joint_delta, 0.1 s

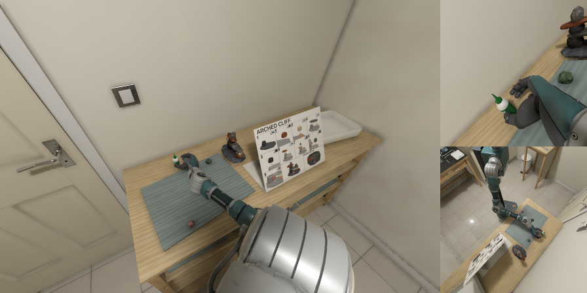R joints 0 28 5 83 -32 -28 140, 593 -464 44, 92 10 -37, 11 -99 0, 41, tips 15 20 124, 23 76 125, 6 77 125, -10 40 65, -21 39 59. Torso joints 762. Base. Head -57 41. Camera 98 -76 671, 41 -63 -66, -84 -54 0

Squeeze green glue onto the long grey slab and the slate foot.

R537488493462489508494498t500498500i501500500m500499500r500500501l500500501 B500500500 E501500
